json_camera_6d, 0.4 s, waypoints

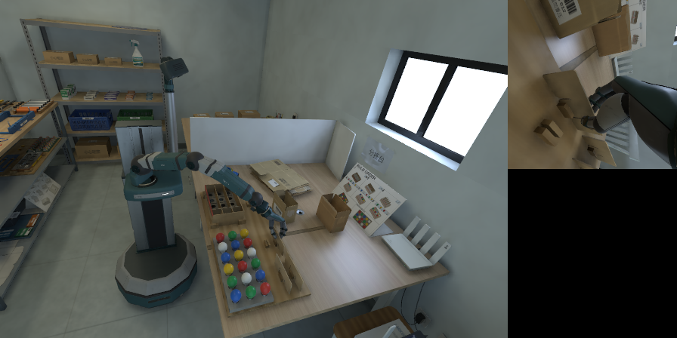R 127 350 1275, 8 100 1, 95 -7 32, 15, tips 15 32 124, 24 62 125, 7 61 125. Base. Camera 1761, 10 -86 -51
{"arm": {"position": [0.127, 0.350, 1.275], "rotation": [-0.317, 0.015, 0.948, 0.945, -0.075, 0.317], "gripper": 0.015, "thumb": [0.015, 0.032, 0.124], "index": [0.024, 0.062, 0.125], "middle": [0.007, 0.061, 0.125]}, "base": [0.000, 0.000, 0.000]}

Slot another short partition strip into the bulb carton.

{"arm": {"position": [0.127, 0.350, 1.275], "rotation": [-0.318, 0.014, 0.948, 0.945, -0.076, 0.318], "gripper": 0.003, "thumb": [0.015, 0.036, 0.124], "index": [0.024, 0.055, 0.125], "middle": [0.007, 0.053, 0.125]}, "base": [0.000, 0.000, 0.000]}
